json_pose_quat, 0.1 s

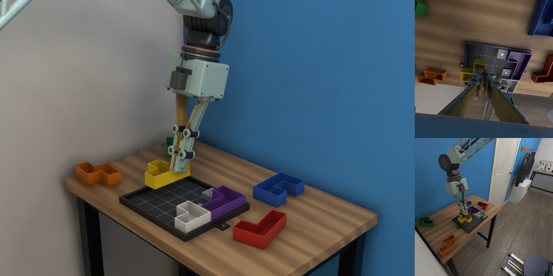R 859 347 91, -28 -1 -96, 0 -100 1, 1. Camera 127 -513 607, 64 67 -37, 72 -69 0
{"arm": {"position": [0.859, 0.347, 0.091], "rotation": [0.005, 0.990, -0.001, -0.142], "gripper": 0.001}}

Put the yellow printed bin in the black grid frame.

{"arm": {"position": [0.858, 0.347, 0.082], "rotation": [0.005, 0.990, -0.001, -0.141], "gripper": 0.000}}
